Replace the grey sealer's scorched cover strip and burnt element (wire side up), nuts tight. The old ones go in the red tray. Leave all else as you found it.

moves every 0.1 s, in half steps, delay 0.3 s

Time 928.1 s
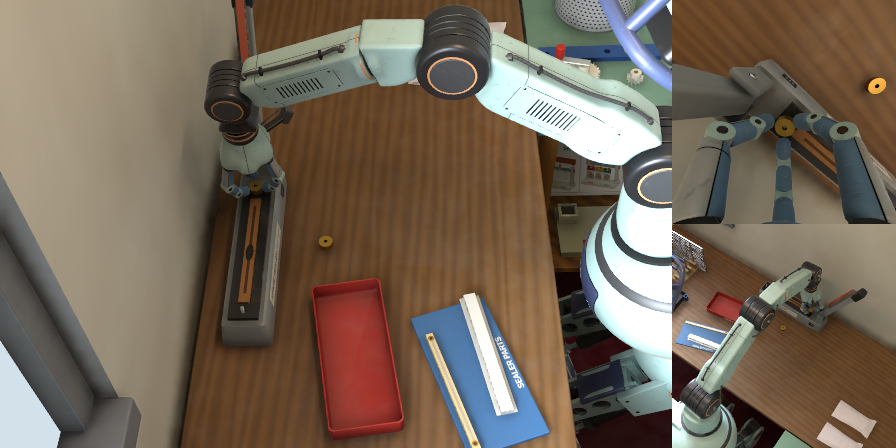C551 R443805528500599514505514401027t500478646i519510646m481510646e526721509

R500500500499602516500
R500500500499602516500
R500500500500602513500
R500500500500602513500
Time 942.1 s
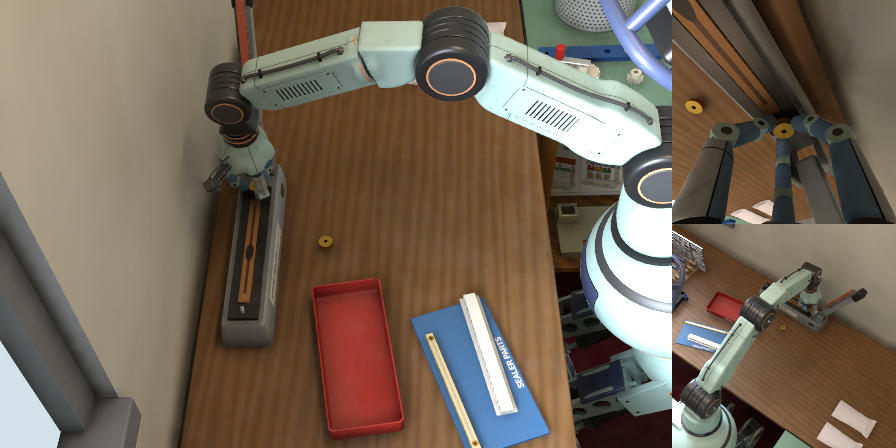C551 R443807528501599514449488585020t500482647i515510647m484508647e526721509

R500500500499392485500i491492495
R501500502499392485500
R501500502501394484500
R500500500501394484500
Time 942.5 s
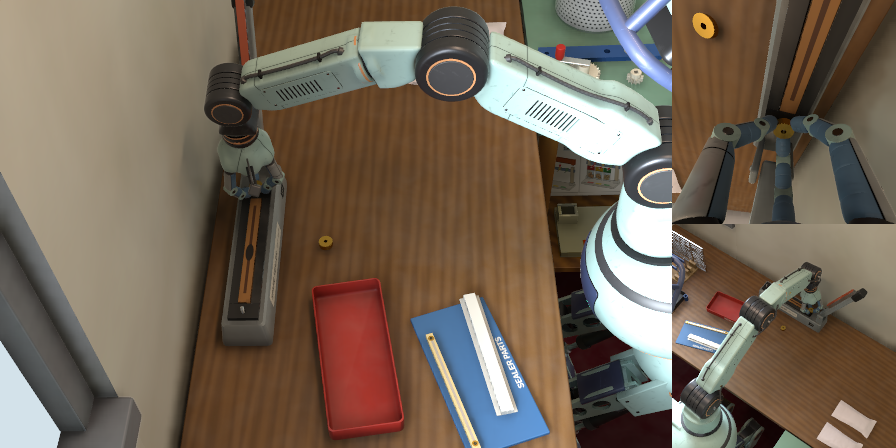C551 R443807528501599514402498520018t500483647i514509646m484508647e526721509

R500500500499392485500
R500500500499392485500
R500500500501392484500
R500500500502392486500
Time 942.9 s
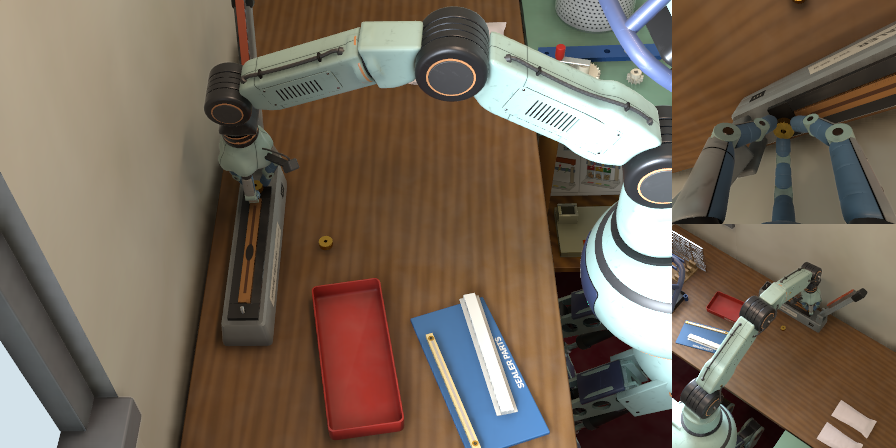C551 R443807528501599514419509442018t500482647i514509646m485508647e526721509

R501500502502392486500
R501500502501394484500
R498500501501400484500
R498498501500438491500
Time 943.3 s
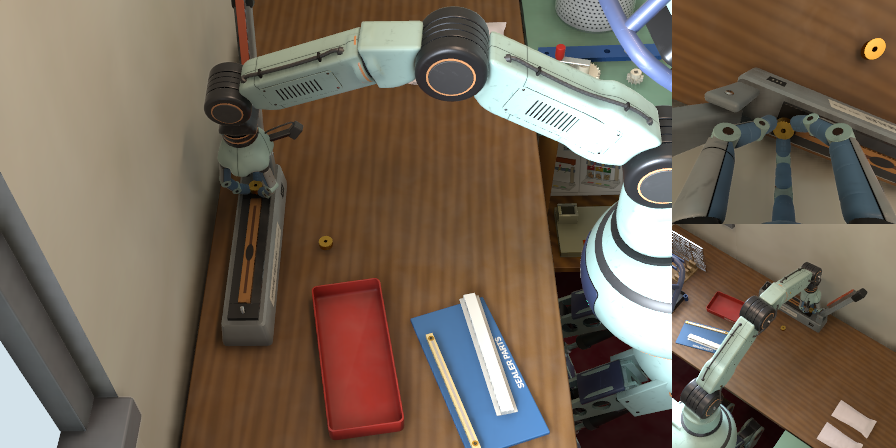C551 R443807528500599514489514402018t500482647i515508646m485508646e526721509

R501496502501478497500
R501496502
hold
hold
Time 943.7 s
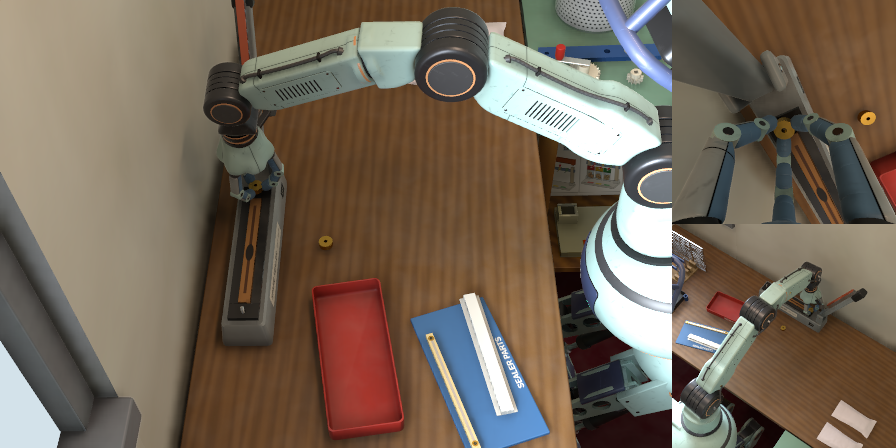C551 R443806528501599514554511416018t500483647i515509647m486508646e526721509

R500498500501504502500t500505498i495496497m505497498
R500498500501510502500t500499500i499500500m501500500
R500494500501514502500t500498500i502501500m498501500
R500490500499522503500t500496500i503502500m496502500
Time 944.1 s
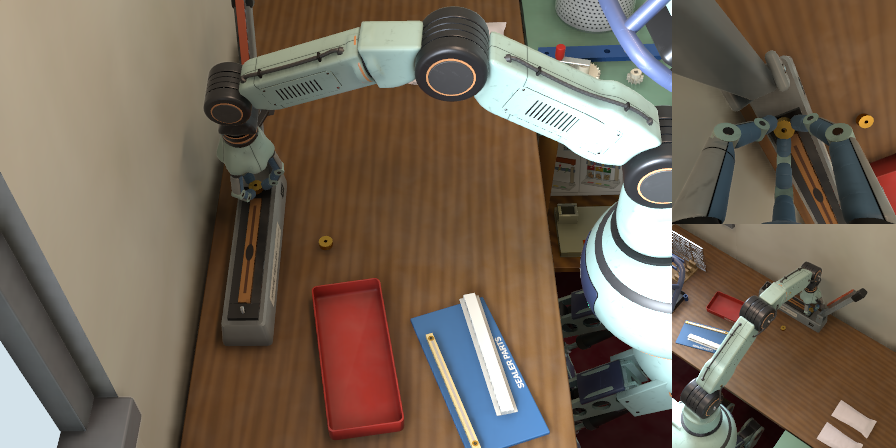C551 R443806528501599514555511417019t500483647i515509647m486508646e526721509

R500492500499554507500t500494499i505503499m495502499
R500498500500586513500t500496500i503502500m495502500
R500502500501600515500m497502501
R500500500500602513500m499501501
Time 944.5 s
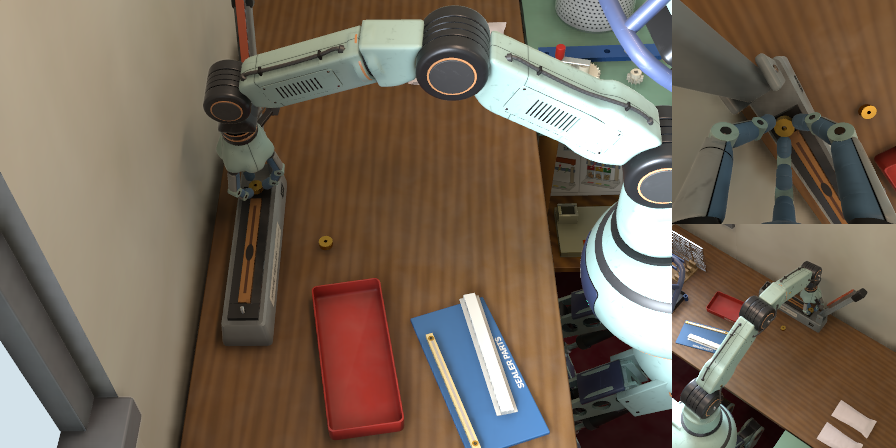C551 R443805528501599514540512409024t500479647i518510647m483510646e526721509

R500500500500602513500
R500500500500602513500
R500500500501602515500
R500500500501604515500
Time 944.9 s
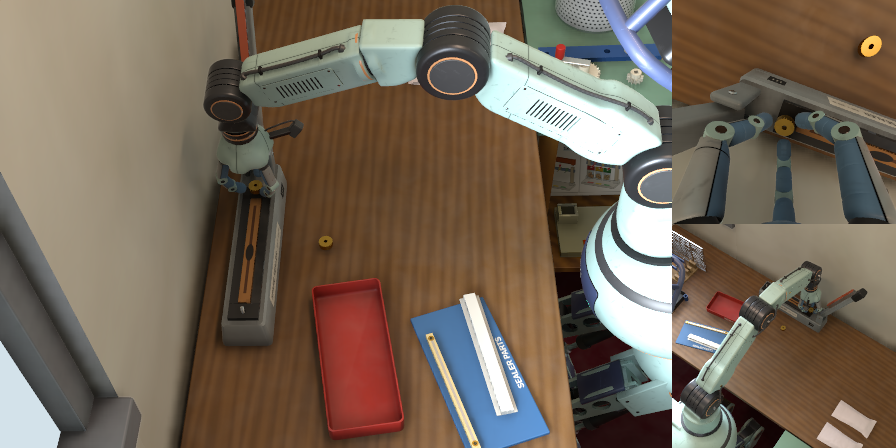C551 R443805528501599514466513407032t500476647i521512647m479512647e526721509

R500500500498602514500
R500500500498604514500
R500500500501602515500
R499500498501602515500
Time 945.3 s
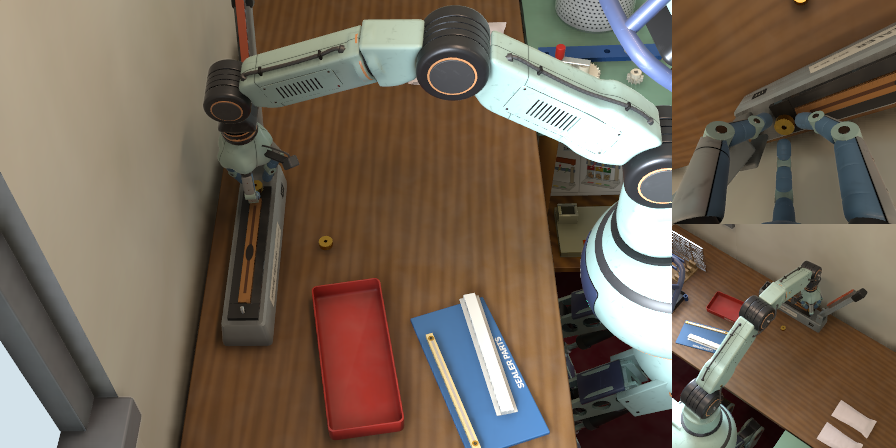C551 R443805528501599514409507459031t500476647i521512647m480512647e526721509

R500500500501602515500
R500500500500604513500
R500500500500602513500
R500500500501602515500
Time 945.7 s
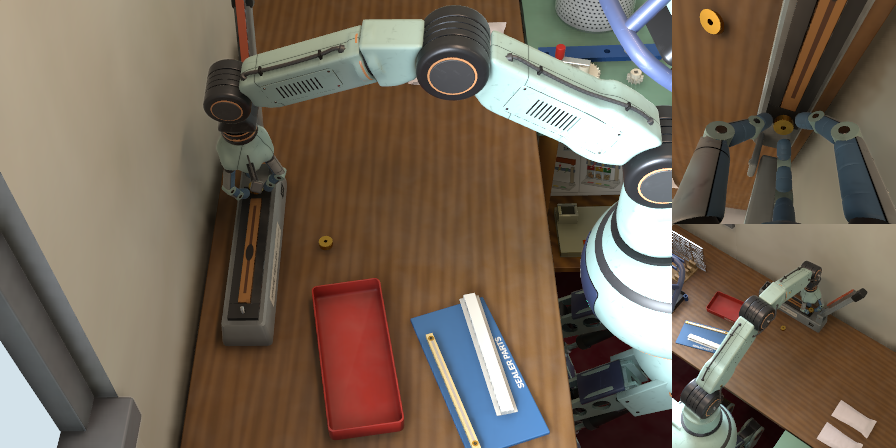C551 R443805528500599514406495535031t500476647i520512647m480512647e526721509

R500500500501602515500
R500500500500598513500
R501504502499574512500
R501508502499546507500
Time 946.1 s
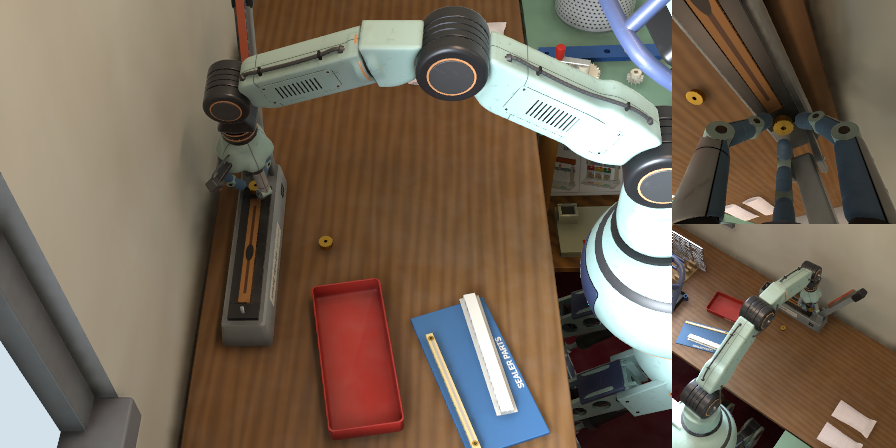C551 R443805528501599514459487590031t500476647i520512647m480512647e526721509

R500506500500522504500
R500502500501506502500
hold
hold
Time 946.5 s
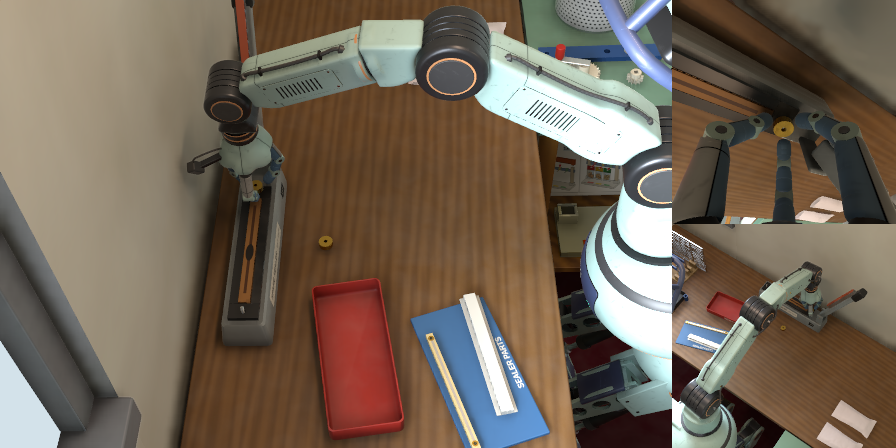C551 R443806528501599514507486599031t500476647i520512647m480512647e526721509

R500502500499496498500t500506500i495497500m505497500
R500504500499492498500
R500504500502490499500t500507499i495497499m505497499
R500500500501484497500t500507499i494497499m505497499
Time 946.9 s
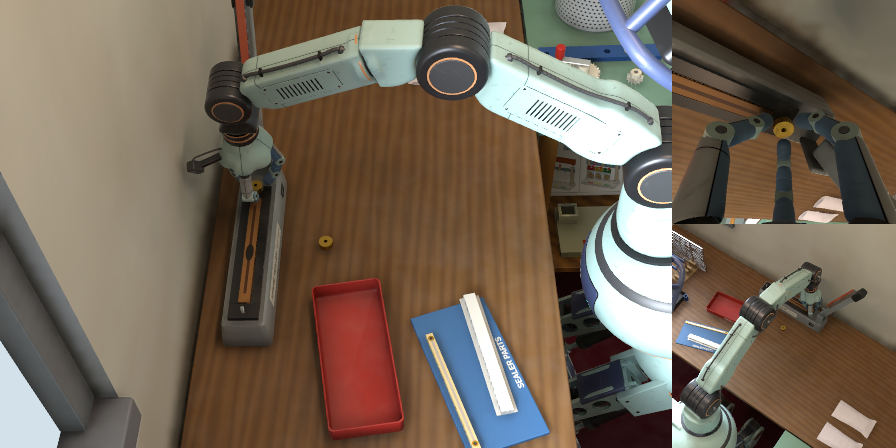C551 R443806528500599514508486599031t500476647i520512647m480512647e526721509

R500500500499450494500t500502499i498499499m501499499
R499500503498412487500t500504498i494496497m506497497
R501500502501394484500t500507496i492494495m511495495
R500500500501394484500t500510495i489492494m513494494
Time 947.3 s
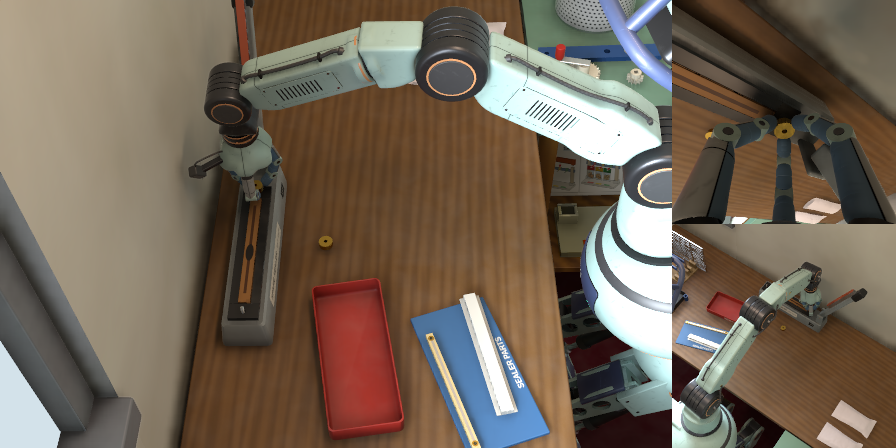C551 R443807528501599514495486599021t500482647i516510647m484509647e526721509

R500500500499394485500i490493495
R500500500499390485500
R500498500499390485500
R500498500501394484500
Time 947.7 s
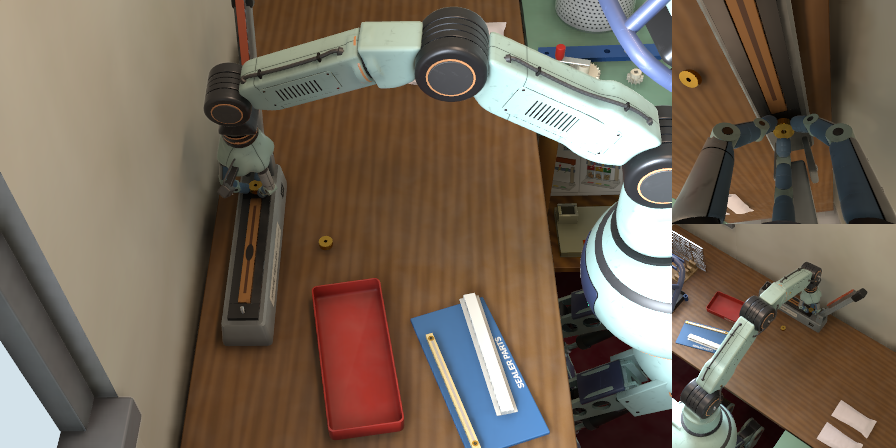C551 R443807528501599514425491566019t500483647i514509646m485508646e526721509

R500500500501394484500
R500500500499392485500
R501500502499392485500
R501500502501394484500
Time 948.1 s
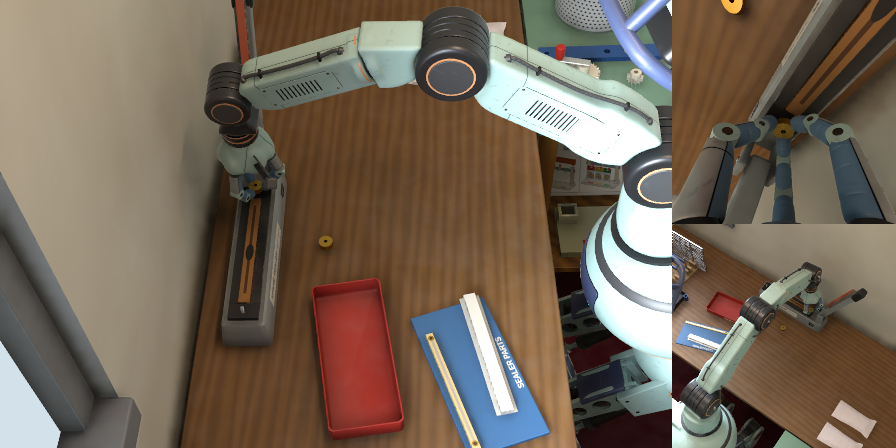C551 R443807528501599514401502489019t500482647i514509646m485508646e526721509

R500500500501392484500
R500500500501390484500
R500500500499392485500
R500500500499392485500i491492495m511496495
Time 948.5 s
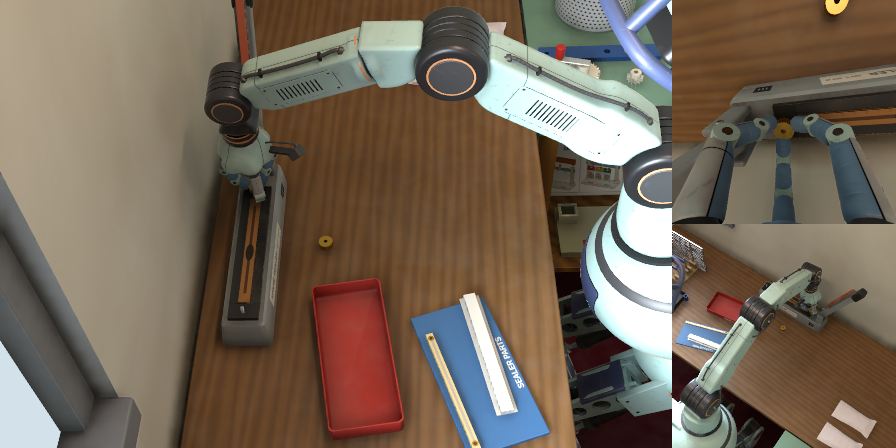C551 R443807528501599514441512420018t500482647i514509646m485508646e526721509

R501500502502394486500
R500500500502400486500
R500498500500438491500
R499496503501478497500
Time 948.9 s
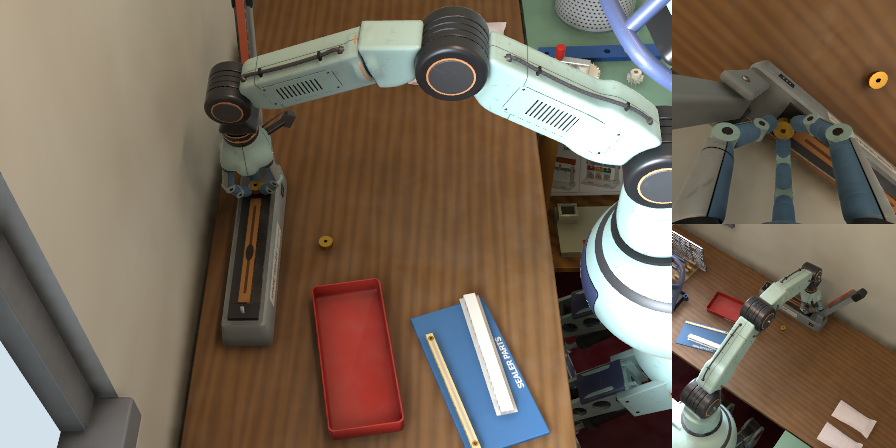C551 R443806528501599513520513403018t500482647i515509646m485508646e526721509

R501494502
R500496500
R500496500500500500500
hold
